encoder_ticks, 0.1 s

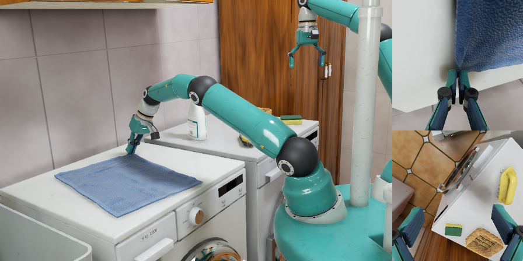R joints -33 35 44 -18 111 40, 475 -59 299, 0 0 -100, 21 98 0, 96. L joints 26 45 52 -39 54 12, 607 594 29, 24 41 -88, -47 84 26, 2. Torso joints 449. Camera -825 674 469, 94 -22 -26, -24 -97 -5
1670,2445,2554,1844,3308,2508,96,2348,2560,2637,1604,2659,2186,2,449

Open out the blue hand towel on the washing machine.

1669,2445,2554,1844,3308,2508,96,2344,2562,2638,1607,2656,2184,4,449
